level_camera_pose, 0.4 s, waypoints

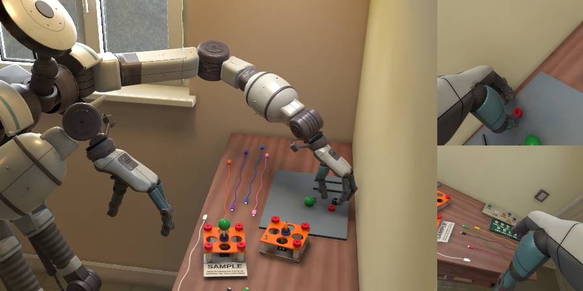R -170 740 1108, 0 100 0, 92 0 -40, 119, tips 21 -14 152, 30 130 154, 6 130 155. L 379 996 1622, 1 100 0, -88 1 47, 34, tips 21 -30 154, 34 -85 155, 9 -85 155. Base. Camera 1059, 0 45 89, 100 -1 0
R458685527500600500592500460119t500500500i500500500m500500500 L595749655501600500412501547034t500500500i500500500m500500500 B500500500

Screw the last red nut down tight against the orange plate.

R457685527 L595758655500600500412500547035
